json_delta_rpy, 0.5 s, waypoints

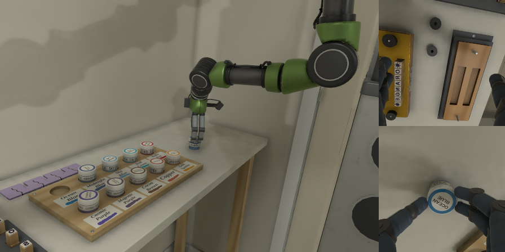R 392 -269 45, -2 1 -100, -64 76 2, 34, tips 0 -27 145, 12 25 146, -12 24 146. L 409 639 118, -7 -8 -99, -100 -5 7, 126, tips 0 75 145, 12 -74 147, -12 -74 147. Base. Camera -63 523 378, 49 -81 -31, -84 -54 8

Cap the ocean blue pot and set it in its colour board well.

{"right": {"position": {"x": -0.9, "y": -0.4, "z": -6.3}, "rotation": {"roll": 0.0, "pitch": -0.1, "yaw": 0.0}, "grip": 0.14, "thumb": {"thumb_x": 0.0, "thumb_y": 27.5, "thumb_z": -11.5}, "index": {"index_x": 0.0, "index_y": -22.6, "index_z": -7.6}, "middle": {"middle_x": 0.0, "middle_y": -21.6, "middle_z": -7.6}}, "left": {"position": {"x": -0.2, "y": 0.1, "z": 0.1}}, "base": {"forward": 0.0, "left": 0.2, "turn_left": 0.0}}
